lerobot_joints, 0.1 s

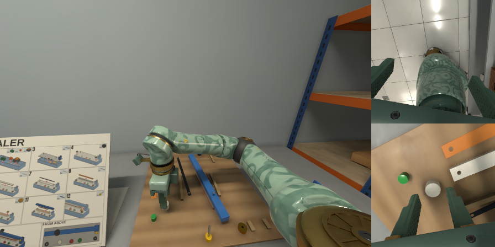R joints 93 53 -65 121 -142 134 156, 476 -233 53, 0 -1 -100, 65 -76 1, 38. L joints 63 96 -36 144 141 -116 118, 330 350 63, -7 -1 -100, 49 -87 -3, 110. Torso joints 154. Base. Head -46 20. Camera 221 -67 425, 65 -67 -35, -72 -70 0
{"right_j1.pos": 92.8, "right_j2.pos": 52.9, "right_j3.pos": -65.1, "right_j4.pos": 121.5, "right_j5.pos": -141.7, "right_j6.pos": 134.1, "right_j7.pos": 156.2, "right_grip.pos": 35, "left_j1.pos": 62.7, "left_j2.pos": 95.8, "left_j3.pos": -35.8, "left_j4.pos": 143.8, "left_j5.pos": 141.3, "left_j6.pos": -115.5, "left_j7.pos": 118.4, "left_grip.pos": 100, "t1.pos": 154.5, "forward.pos": 0.0, "left.pos": 0.0, "turn_left.pos": 0.0, "pan.pos": -45.8, "tilt.pos": 20.3}

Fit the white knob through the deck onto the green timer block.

{"right_j1.pos": 89.8, "right_j2.pos": 52.9, "right_j3.pos": -65.3, "right_j4.pos": 121.6, "right_j5.pos": -142.9, "right_j6.pos": 131.7, "right_j7.pos": 157.3, "right_grip.pos": 35, "left_j1.pos": 62.7, "left_j2.pos": 95.8, "left_j3.pos": -35.8, "left_j4.pos": 143.8, "left_j5.pos": 141.3, "left_j6.pos": -115.5, "left_j7.pos": 118.4, "left_grip.pos": 100, "t1.pos": 154.4, "forward.pos": 0.0, "left.pos": 0.0, "turn_left.pos": 0.0, "pan.pos": -45.8, "tilt.pos": 20.3}
